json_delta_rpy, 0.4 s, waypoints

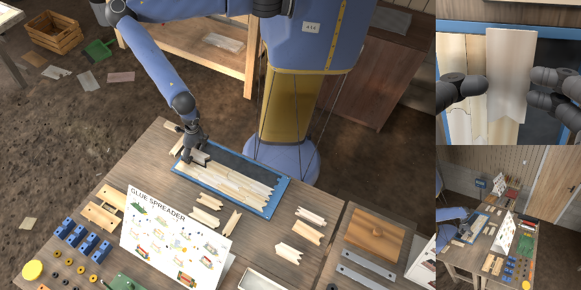R 468 -521 50, 0 0 -100, -89 46 0, 44, tips 0 -34 159, 15 33 160, -15 33 160. Base. Camera 1330 -368 1326, -58 -3 -81, -4 100 -1

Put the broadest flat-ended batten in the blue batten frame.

{"arm": {"position": {"x": 0.0, "y": 0.5, "z": -8.2}, "rotation": {"roll": 0.0, "pitch": 0.0, "yaw": -0.1}, "grip": 0.19, "thumb": {"thumb_x": 0.0, "thumb_y": 6.9, "thumb_z": -2.4}, "index": {"index_x": 0.0, "index_y": -5.9, "index_z": -2.0}, "middle": {"middle_x": 0.0, "middle_y": -5.9, "middle_z": -2.1}}}
